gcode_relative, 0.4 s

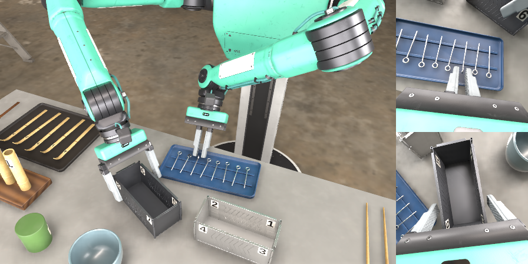R 660 -171 55, 22 41 -88, 88 -48 -1, 99. L 472 -81 20, 65 4 -76, 5 -100 0, 13. Camera 1092 133 646, -72 -26 -64, -34 94 1

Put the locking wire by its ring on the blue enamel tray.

T1 G91 G1 X-1.4 Y-2.5 Z4.9 A0.0 B0.0 C0.0 S101.9
T2 G91 G1 X-0.7 Y-0.1 Z4.9 A0.0 B0.0 C0.0 S13.0
